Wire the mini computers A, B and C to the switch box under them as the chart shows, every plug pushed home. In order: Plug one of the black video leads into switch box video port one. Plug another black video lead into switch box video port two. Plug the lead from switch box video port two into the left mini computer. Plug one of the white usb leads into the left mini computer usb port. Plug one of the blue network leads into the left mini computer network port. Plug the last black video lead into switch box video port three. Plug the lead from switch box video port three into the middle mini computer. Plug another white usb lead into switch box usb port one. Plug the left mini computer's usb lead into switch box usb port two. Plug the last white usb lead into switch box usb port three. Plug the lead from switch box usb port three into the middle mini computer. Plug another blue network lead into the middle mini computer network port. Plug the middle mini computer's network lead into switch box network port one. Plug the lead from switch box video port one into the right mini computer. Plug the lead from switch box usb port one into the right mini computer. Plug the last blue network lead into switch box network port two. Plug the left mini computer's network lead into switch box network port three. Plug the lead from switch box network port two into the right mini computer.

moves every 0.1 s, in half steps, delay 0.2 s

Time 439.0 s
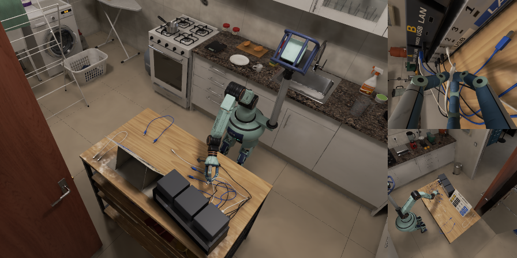C547 R551872483494547412527586544004t500486646i509504645m499506642e582769576

R486534457467482504500
R484536459468484505500
R483538457469486507500
R478540458472490507500
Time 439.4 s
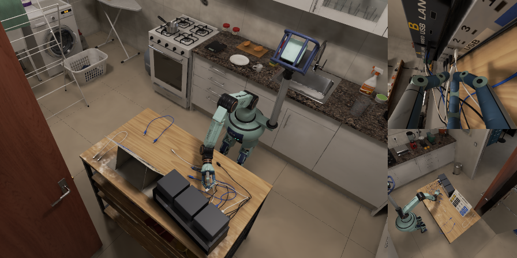C547 R549878473506525403520594526004t500486646i509504645m499506642e572787569

R479536465479494507500
R482528476488498505500
R490516485
R496506495498502501500t500520488i476487481m516485485
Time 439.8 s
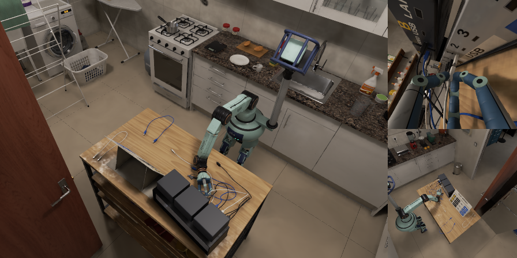C547 R545885465514508401515598510004t500486646i509504645m499506642e566808563

R500502500t500516491i481490486m511488490
hold
R497500497499500498500
R489502486501500489500
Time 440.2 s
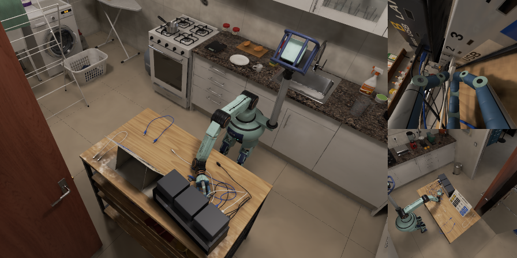C547 R543887462514505401513599506004t500486646i509504646m499506642e565812562

R479504478503500482500
R481504480501500486500
R486502486
R491500492
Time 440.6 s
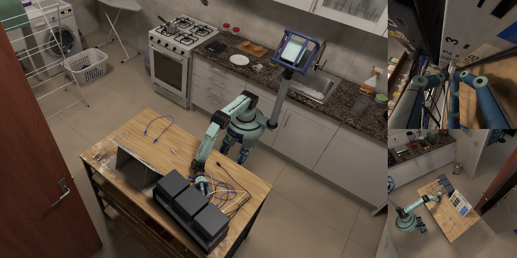C547 R541888459514504401520598507004t500486646i509504646m499506642e565815562

R493500495
R493500495
R495500494
hold
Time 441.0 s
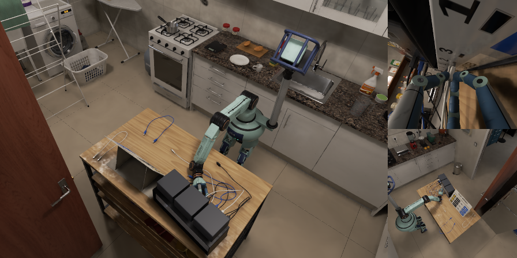C547 R539888457514504401522597507004t500486646i509504646m499506642e565818562

Rt500519490i478488484m514487488
Rt500521488i476487481m517485485
Rt500523486i473485478m519484482
R496500495
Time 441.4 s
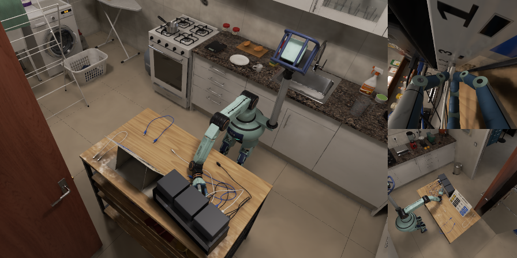C547 R538888457514504401522597507004t500486646i509504645m499506642e565819562

R495500494
R492500491
Rt500522487
hold
